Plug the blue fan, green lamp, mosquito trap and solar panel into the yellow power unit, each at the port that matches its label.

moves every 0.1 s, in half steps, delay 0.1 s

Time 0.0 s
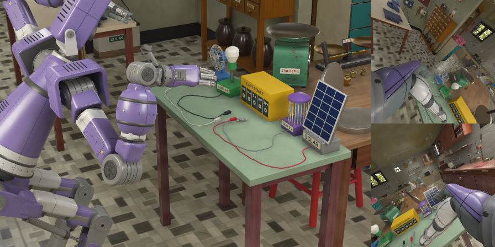C526 R506673692528549583596488475096t515488623i521606624m504606625r487607622e450722635 L444657816590542489502472404096t515512623i521394624m504394625r487393622e333632823

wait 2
B501498499
B502495497
B503492496
B504489495
B505487494
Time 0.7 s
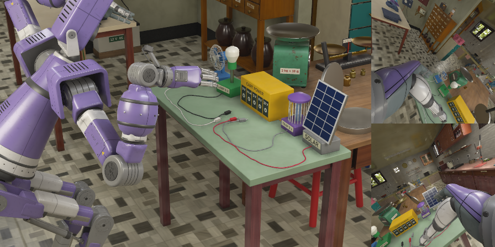C526 R508673689528549582596488474096t515488623i521606624m504606625r487607622e451722634 L447657814590542489501472404096t515512623i521394624m504394625r487393622e335632822

B506484493
B507482492
B508480491
B509478489
B510475488
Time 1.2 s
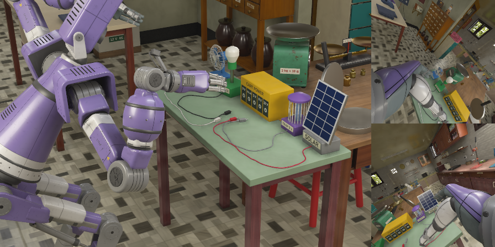C526 R514673678531549581595488471096t515488623i521606624m504606625r487607622e456722625 L457657805590542486498472404096t515512623i521394624m504394625r487393622e345632817

B510473487
B511471487
B511470486
B512469485
B513467484
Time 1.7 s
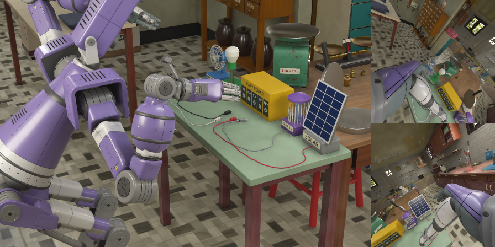C526 R524672660535549580593488467096t515488623i521606624m504606625r487607622e463722611 L473657790589542481494472404096t515512623i521394624m504394625r487393622e361632808

B513465484
B514463483
B514463482
B515461481
B515461482
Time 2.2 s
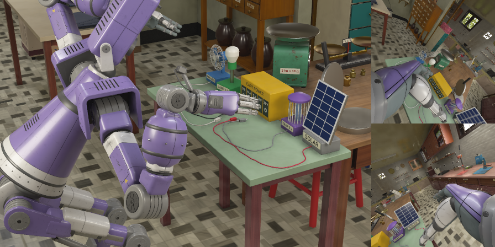C526 R535673636540549577591488461096t515488623i521606624m504606625r487607622e470722591 L493657769587542476487472405096t515512623i521394624m504394625r487393622e382632794

B515461482
B515460481
B515460481
B515459481
B516458480
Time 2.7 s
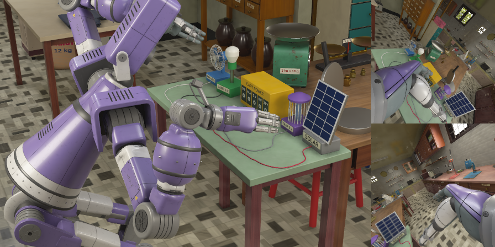C526 R545672610545549574588488454096t515488623i521606624m504606625r487607622e478722569 L513657745586542470481472406096t515512623i521394624m504394625r487393622e403632778

B516459480
B515460481
B515460481
B515461482
B515461482
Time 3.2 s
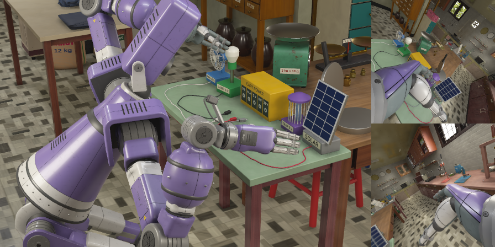C526 R554673582551549571585488448096t515488623i521606624m504606625r487607622e484722546 L531657719583542464474472408096t515512623i521394624m504394625r487393622e424632760

B514462482
B514464483
B513465484
B513466484
B512468485
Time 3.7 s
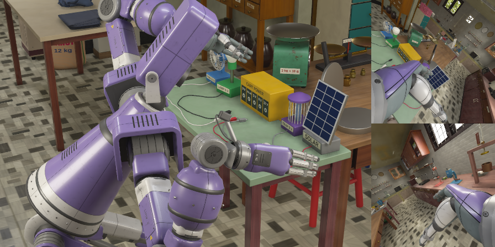C526 R560673556555549568581488443096t515488623i521606624m504606625r487607622e488722525 L546657694581542458468472410096t515512623i521394624m504394625r487393622e443632742

B512470486
B511472487
B510473487
B509475488
B509477489
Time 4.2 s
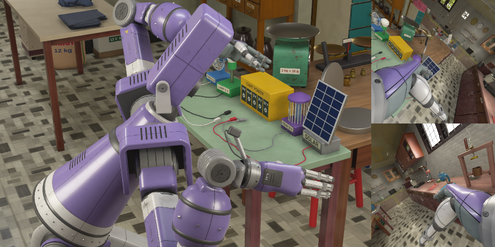C526 R564673535558549565578488439096t515488623i521606624m504606625r487607622e490722507 L557657674578542454464472411096t515512623i521394624m504394625r487393622e456632726

B508480491
B507483492
B506485493
B505487494
B504489495
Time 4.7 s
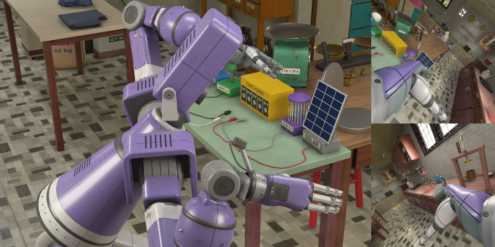C526 R565673522560549563576488436096t515488623i521606624m504606625r487607622e491722496 L563657661577542452461472412096t515512623i521394624m504394625r487393622e465632716

B503492496
B502495497
hold
hold
hold
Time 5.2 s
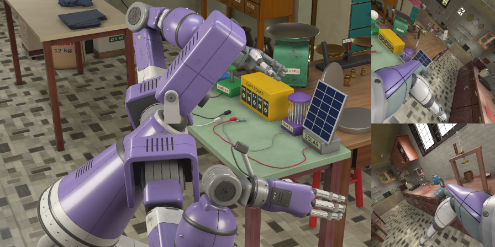C526 R566673518561549562575488436096t515488623i521606624m504606625r487607622e491722492 L565657657576542451460472413096t515512623i521394624m504394625r487393622e468632712

E509500
E532500
E564500
E598500
E625500
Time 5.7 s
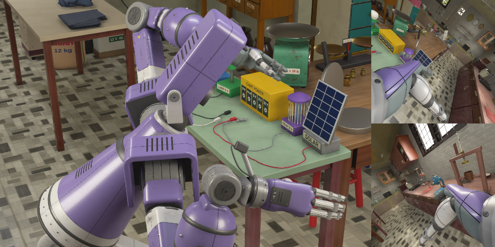C526 R566673518561549562575488436096t515488623i521606624m504606625r487607622e491722492 L565657657576542451460472413096t515512623i521394624m504394625r487393622e468632712

E640500
E641500
E630500
E605500
E570500
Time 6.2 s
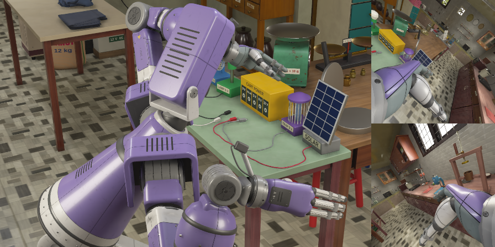C526 R566673518561549562575488436096t515488623i521606624m504606625r487607622e491722492 L565657657576542451460472413096t515512623i521394624m504394625r487393622e468632712

hold
hold
hold
hold
hold
hold
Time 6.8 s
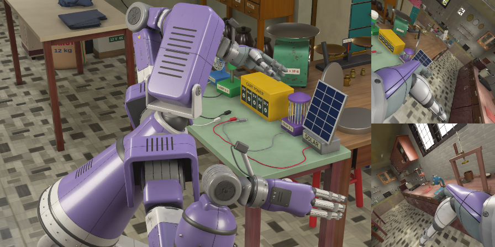C526 R566673518561549562575488436096t515488623i521606624m504606625r487607622e491722492 L565657657576542451460472413096t515512623i521394624m504394625r487393622e468632712

hold
Lm500502500
Li498500500m500519499r500511501
Li496500500m500544485r500542494
Li495500500m502554462r502563467
Lm502539457r503549448
Li498500500m502516470r502521457
Lr501502478
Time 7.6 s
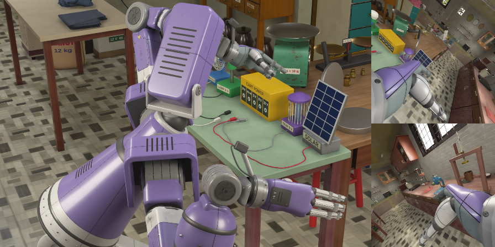C526 R566673518561549562575488436096t515488623i521606624m504606625r487607622e491722492 L565657657576542451460472413073t515512623i516396624m505453590r489458589e468632712

Lm500501494r500500492
Li500501500m500500496
L506504513501498502500t500494501i500506501m500500497
L514512534502496503500t500489501i500511501
L517522560503492505500t500488501i500514501
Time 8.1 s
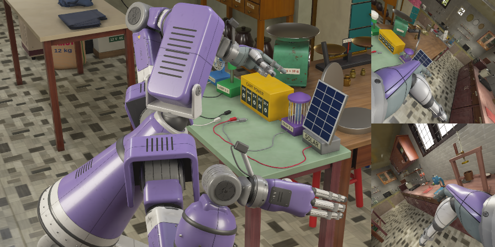C526 R566673518561549562575488436096t515488623i521606624m504606625r487607622e491722492 L565658658576543452461472413069t515511623i515398624m506456575r490460566e468632713

L514532583506490506500t500487500i500514500
L509538593507488507500t500488500i500513500
L504542597508486509500t500487500i500513500
L501544596507486507500t500487500i500512500
L497548594507488507500t500489500i500512500e489580540
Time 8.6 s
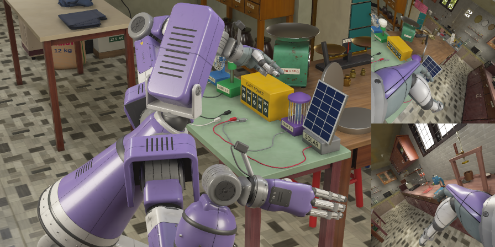C526 R566673518561549562576488436096t515488623i521606624m504606625r487607622e491722492 L568666680577550461470474408038t515490624i515420625m506456574r490460566e468646723

L493554591507488507500t500491500i500512500e483576529
L489558587507488507500t500491500i500504500e464552513
L485560585507488507500t500491500i500504500e446518493
L479562584507488507500t501491498i501512497m500500499r500500499
L475566581507486507500t500499500i500502500m501500500r500499500
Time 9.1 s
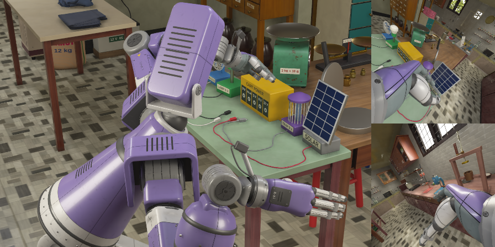C526 R566673518561549562576488436096t515488623i521606624m504606625r487607622e491722492 L567681704577557471480478405015t515475625i516433625m506456574r490460566e460662729

L472566576507486507500t500497499i500502499m500501500
L468568574508488509500t501485496i502512496m500500498r500500498
L464572570508488509500t499500501i499498501m499500500r500501500
L459572566508486509500t500496500i500502500m500500499r500500499
L456572561508486509500t499508502i498491502m500500501r500500501
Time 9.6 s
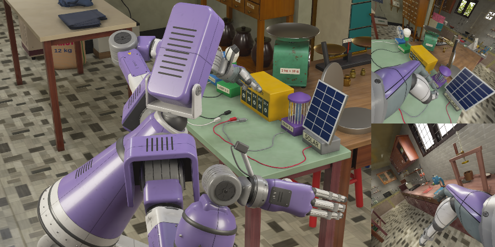C526 R566673518561549562576488436096t515488623i521606624m504606625r487607622e491722492 L559700725575564483492483402000t516463622i517445623m506457573r490460565e448659724

L458568561508486509500m500500501
L463564566506486510500
L468560574506486510500
L473558581508486509500
L475558584508486509500e510520513
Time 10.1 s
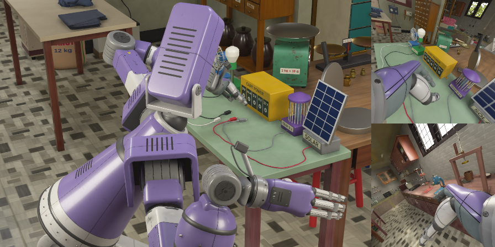C526 R566673518561549562575488436096t515488623i521606624m504606625r487607622e491722492 L548718743571570496506489401009t515471624i515436625m506456574r490460566e445659722

L477554583508486509500
L475554581507488507500
L474554582508486509500
L476548574507488507500
L483536556504490507500
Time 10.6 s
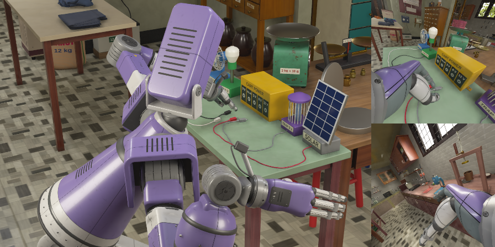C526 R566673518561549562575488436096t515488623i521606624m504606625r487607622e491722492 L541733766565575510518497402010t515471624i515436625m506456574r490460566e449664726

L488522534503494505500
L496508512
hold
hold
hold
hold
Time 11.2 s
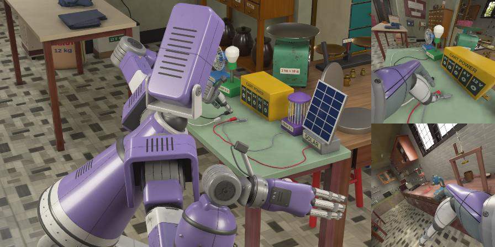C526 R566673518561549562575488436096t515488623i521606624m504606625r487607622e491722492 L539739774562577514522500403010t515471624i515436625m506456574r490460566e452665727

hold
L502500499
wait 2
L503502501
L515510505
L529522508
L540534511
L542540511
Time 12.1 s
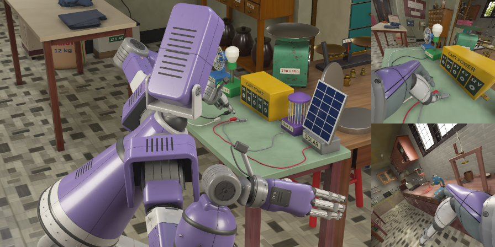C526 R566673518561549562575488436096t515488623i521606624m504606625r487607622e491722492 L542741775562577514522500403010t515471624i515436625m506456574r490460566e455668729

L533538508500502500500
L522534505
L509524504
L506518501
hold
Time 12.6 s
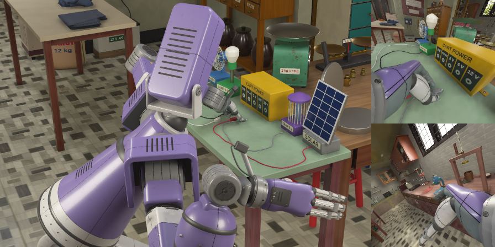C526 R566673518561549562575488436096t515488623i521606624m504606625r487607622e491722492 L549750777562577513521500402010t515471624i515436625m506456574r490460566e463674733

L500504500
hold
Li500499501
hold
Lt500495500i500503500
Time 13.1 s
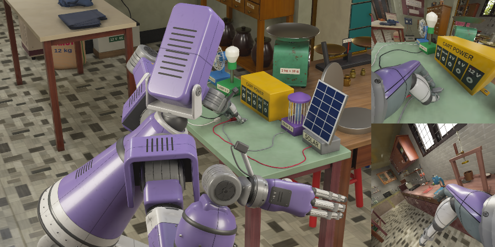C526 R566673518561549562575488436096t515488623i521606624m504606625r487607622e491722492 L550751777562577514521500402010t515471624i515436625m506456574r490460566e464675733

Li500506500
hold
Lt500496500i501505500
Lt500496500i501506500
Lt500495499i501506498m500500499
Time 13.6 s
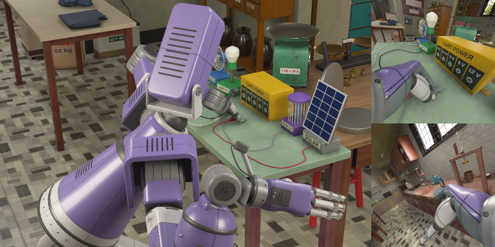C526 R566673518561549562575488436096t515488623i521606624m504606625r487607622e491722492 L550751777562577514521500402003t515466625i516441626m506457574r490460566e464675733

Lt501490496i502512495m500500497r500500497
Lt502484494i503516493
L500494504m500500497r500500497
L500482512t502483494m500500497r500500497
L497472525500496500500m500500497
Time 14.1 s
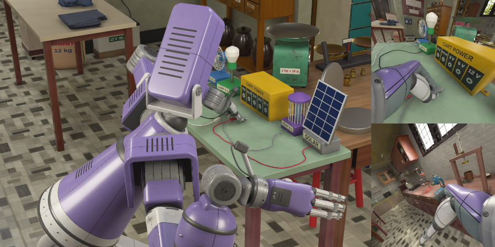C526 R566673518561549562575488436096t515488623i521606624m504606625r487607622e491722492 L550750778562577514521500402001t515465624i517443625m506456571r490460562e464675733

L494466544500492500500m500500497r500500497e492498498
L490466563500488500500
L488474578500484500500m500500497r500499497
L486484587500482500500
L487490588502482499500m500500497r500499498
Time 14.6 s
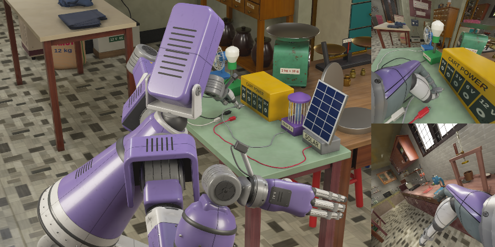C526 R566673518561549562575488436096t515488623i521606624m504606625r487607622e491722492 L547743793560577520531500405001t515465624i517443625m506456566r490459558e463674733

L490492582502484499500
L495496571500486500500
L502500553500490500500t503484494m500499498r500499499
L509504530
L508506514503498501500
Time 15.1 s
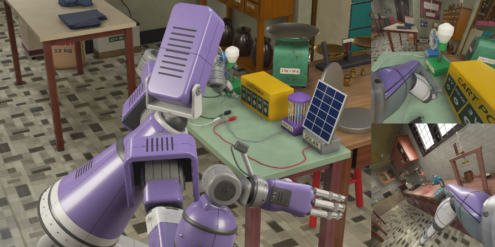C526 R566673518561549562575488436096t515488623i521606624m504606625r487607622e491722492 L546742812558577526542499409001t515465624i517443625m506455563r490458556e471679735

L505504504
hold
hold
L507500500498490504500
L513500501497482507500
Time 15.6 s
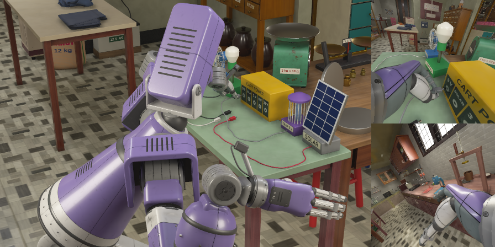C526 R566673518561549562575488436096t515488623i521606624m504606625r487607622e491722492 L547742813557577528543500410001t516465624i517443625m506455562r490458556e473681735

L514500503498486504500
L510500505
L508498505
L508500502
L508500502500498500500
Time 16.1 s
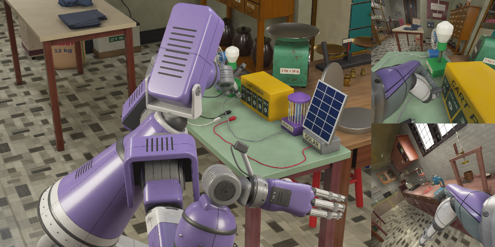C526 R566673518561549562575488436096t515488623i521606624m504606625r487607622e491722492 L550742814553579531550500414001t515465624i517443625m506455562r490458556e478685735

L509500504500496500500t504484495r500499500
L510500501500492500500
L510502501500490500500
L510502501
hold
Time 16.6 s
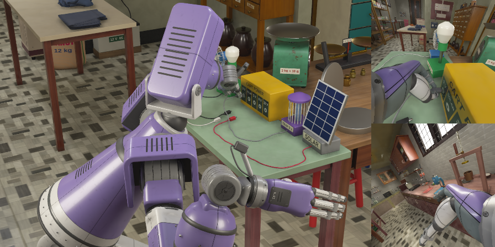C526 R566673518561549562575488436096t515488623i521606624m504606625r487607622e491722492 L551742814550579534556500417001t514464624i517442625m506455562r490457556e480686735

hold
Lt507485495
L507504500500498500500t508481493i503520492m500500501
L512506500500488500500t509468485i506532483r500501501
L518508498501480497500t510461478i505540474
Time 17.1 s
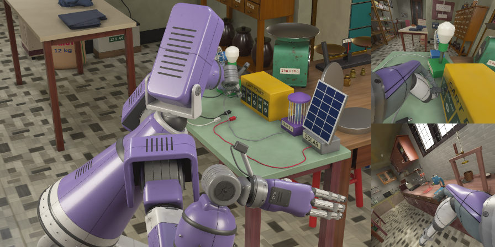C526 R566673518561549562575488436096t515488623i521606624m504606625r487607622e491722492 L551742815549580535558501418000t514463623i524443626m506455563r490457556e481687735

L522508498501484497500i502541472
L521508499500490500500t515463478i508541474r500499499
L518508503500500500500i509541475m500500499
L519508504t516465479
L514508503500504500500
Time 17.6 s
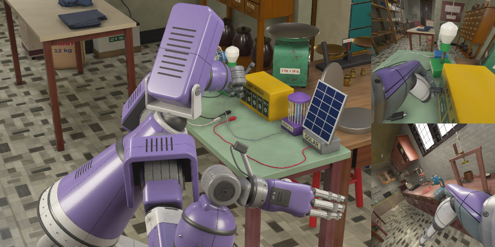C526 R565673518561549562575488436096t515488623i521606624m504606625r487607622e491722492 L553743815546579540565501424000t510460622i516441626m506455563r490457556e486691735

Lt516465480i510543474
hold
hold
L507506503499512498500
L501506502499522498500t517465479
L497506502500524500500
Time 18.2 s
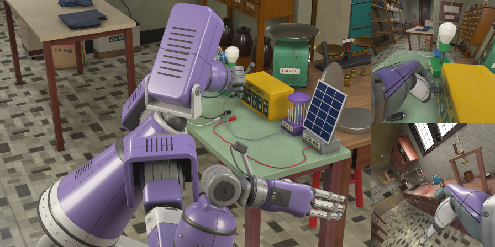C526 R566673518561549562575488436096t515488623i521606624m504606625r487607622e491722492 L553743815547579539563501422000t510460622i516440626m506455562r490456556e486690735

L494504501498522501500
L494504501498514501500
L497504502500506500500
Lt511465479
hold
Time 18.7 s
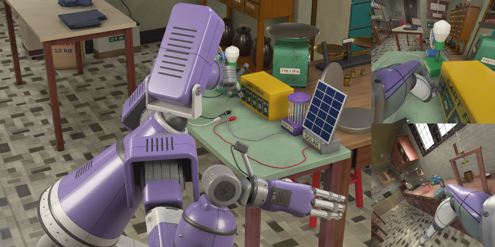C526 R566673518561549562575488435096t515488623i521606624m504606625r487607622e491722492 L552743814553579531550500414000t517461623i516440626m506455562r490456556e480686735

Lt508473486i507534482
Lt503490497i502513496
Lt499500500i500499500
Lt500501500i500498500
Li499498500
Lt500501499i499498499
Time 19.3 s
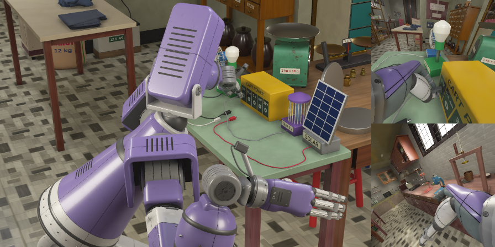C526 R566673518561549562575488436096t515488623i521606624m504606625r487607622e491722492 L552743815553579531550500413002t516464624i516439626m506455562r490456556e480686736

Lt500502499i499496499
Lt500502499i500497500
Lt500502500
Lt500501500
Lt500501501i500501500m500501504r500502504
Lt499502501r500503506
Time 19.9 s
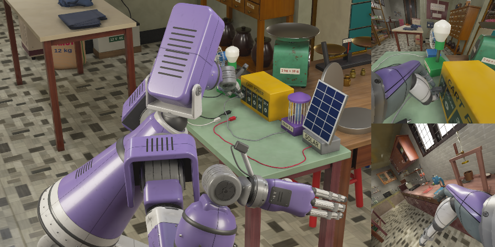C526 R566673518561549562575488436096t515488623i521606624m504606625r487607622e491722492 L552743815553579531550500414007t516467623i515435626m506455562r490456556e480686736

Lt499502501m500501508r500503507
L500496500t499504501i500499500m500500505r500501506
L496484498m500500503
L491468494m500500502r500500502
L483458477500496500500m500500502r500500501
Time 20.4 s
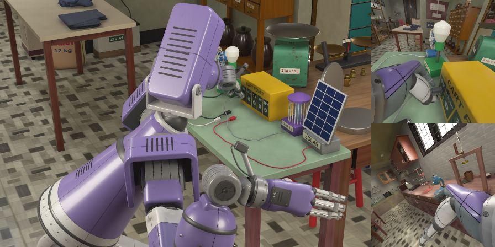C526 R566673518561549562575488436096t515488623i521606624m504606625r487607622e491722492 L552742815553579531550501414011t515471624i515434626m506457570r490460565e480686735

L476456458499490498500m500500502r500500501
L468480442501488497500m500500502e455472495
L466506431501486497500m500500502
L471522438501486497500
L479526454500488500500
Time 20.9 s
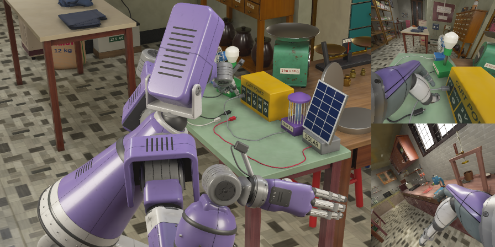C526 R566673518561549562575488436096t515488623i521606624m504606625r487607622e491722492 L545735803551578536557500418012t515472624i515434626m507457573r490460566e469678734

L490518476500494500500
hold
L499502498
L500500500
L500502500
L498516501
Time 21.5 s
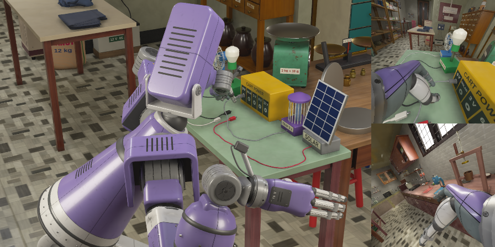C526 R566673518561549562575488436096t515488623i521606624m504606625r487607622e491722492 L542739797550578539562500421012t515472624i515434626m507457574r490460566e468677734

L494532499
L491544496
L487546494
L485538491
L483526487
